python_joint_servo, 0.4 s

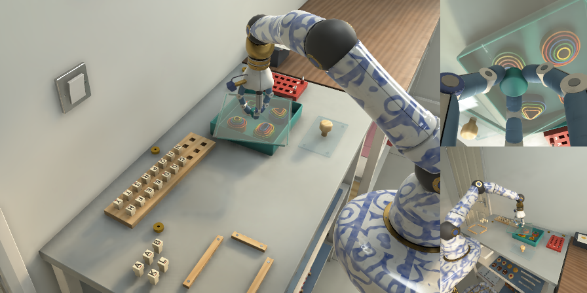R joints -10 48 -49 84 38 66 10, 558 -181 112, 0 0 -100, 57 -82 0, 22, tips 0 -18 146, 16 9 146, -18 11 146. Torso joints 560. Base. Camera 131 811 864, 37 -68 -64, -87 -49 2
arm.servo_j([-0.183, 0.835, -0.861, 1.462, 0.660, 1.152, 0.176])
arm.gripper.move(0.022)
arm.move_thumb(0.000, -0.018, 0.146)
arm.move_index(0.016, 0.009, 0.146)
arm.move_middle(-0.018, 0.011, 0.146)
torso.move(0.560)
base.move(0.000, 0.000, 0.000)

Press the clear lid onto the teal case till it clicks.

arm.servo_j([-0.014, 0.976, -0.892, 1.225, 0.739, 1.256, 0.415])
arm.gripper.move(0.007)
arm.move_thumb(0.000, 0.007, 0.131)
arm.move_index(-0.014, -0.008, 0.123)
arm.move_middle(0.014, -0.008, 0.124)
